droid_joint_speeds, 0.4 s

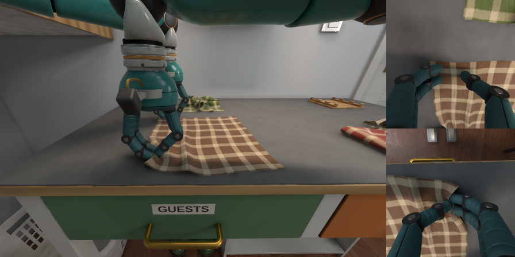R joints 103 26 -75 97 81 -87 1, 413 72 192, 0 2 -100, -4 100 2, 0, tips 0 -5 140, 12 7 142, -12 7 143. L joints 105 36 -75 64 -93 85 -40, 612 74 205, 1 0 -100, 0 -100 0, 31, tips 0 25 145, 12 -23 147, -12 -23 146. Torso joints 406. Base. Head 0 25. Camera 191 0 345, 91 0 -42, 0 -100 0

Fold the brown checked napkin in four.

[-0.01, 0.02, 0.00, 0.03, 0.00, 0.00, 0.00, 1.00, 0.000, 0.006, -0.002, 0.000, -0.008, 0.000, 0.000, -0.008, -0.001, -0.02, 0.13, 0.02, 0.09, 0.02, 0.01, -0.04, 0.70, 0.000, 0.000, 0.000, 0.000, 0.000, 0.000, 0.000, 0.000, 0.000, 0.000, 0.000, 0.000, 0.000, 0.00, 0.00]
